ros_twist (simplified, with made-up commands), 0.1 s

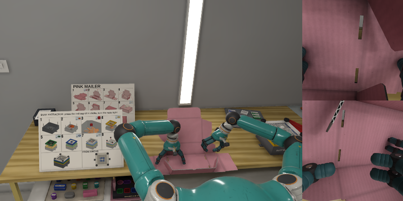R 543 -114 78, 5 38 -92, -19 91 37, 45, tips 0 -31 129, 12 31 130, -12 31 131. L 542 99 16, 0 0 -100, 1 100 0, 126, tips 0 76 145, 12 -75 146, -12 -75 146. Base. Camera -447 344 944, 87 -11 -48, -11 -99 3

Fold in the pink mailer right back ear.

right_twist: {linear: {x: 0.120, y: -0.121, z: 0.013}, angular: {x: 0.28, y: -0.58, z: 1.08}}
right_gripper: {position: 0.045}
right_thumb: {thumb_x: 0.000, thumb_y: 0.000, thumb_z: 0.000}
right_index: {index_x: 0.000, index_y: 0.000, index_z: 0.000}
right_middle: {middle_x: 0.000, middle_y: 0.000, middle_z: 0.000}
left_twist: {linear: {x: 0.000, y: 0.000, z: 0.000}, angular: {x: 0.00, y: 0.00, z: 0.00}}
left_gripper: {position: 0.118}
left_thumb: {thumb_x: 0.000, thumb_y: 0.000, thumb_z: 0.000}
left_index: {index_x: 0.000, index_y: 0.000, index_z: 0.000}
left_middle: {middle_x: 0.000, middle_y: 0.012, middle_z: 0.006}
cmd_vel: {linear: {x: 0.000, y: 0.000}, angular: {z: 0.00}}
